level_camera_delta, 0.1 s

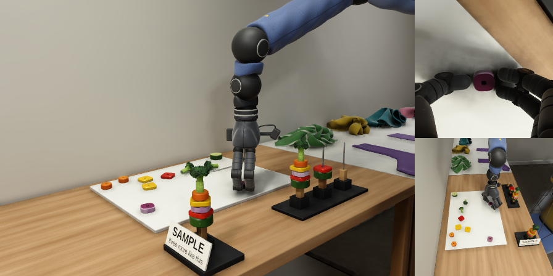R 90 337 927, -1 100 -2, -22 -2 -97, 38, tips 0 -31 158, 15 29 160, -15 30 160. Camera 349, -1 21 98, 100 4 0

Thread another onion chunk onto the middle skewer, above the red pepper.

R501503500500500500499t500502500i500498500m500498500
